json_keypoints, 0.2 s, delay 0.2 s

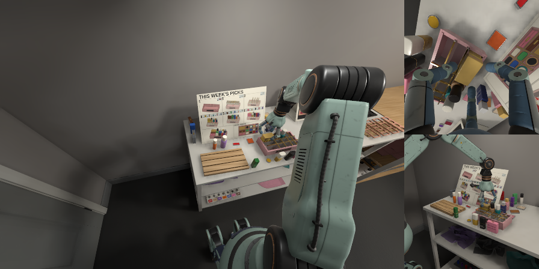R 448 -313 89, -4 1 -100, 100 -3 -4, 61, tips 0 -39 147, 33 19 146, -33 19 147. Base. Camera 49 191 693, 62 -16 -77, -25 -97 0
{"arm": {"points": [452.5, -313.7, 209.4, 407.8, -311.9, 91.0, 488.2, -314.2, 88.0], "thumb": [0.0, -38.8, 147.1], "index": [32.6, 19.2, 146.2], "middle": [-32.9, 19.2, 146.5]}, "base": [0.0, 0.0, 0.000]}

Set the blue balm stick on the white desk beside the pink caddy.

{"arm": {"points": [451.5, -313.4, 229.0, 406.7, -311.6, 110.5, 487.8, -313.9, 107.6], "thumb": [0.0, -38.6, 147.1], "index": [32.9, 19.6, 146.0], "middle": [-33.6, 19.1, 146.4]}}
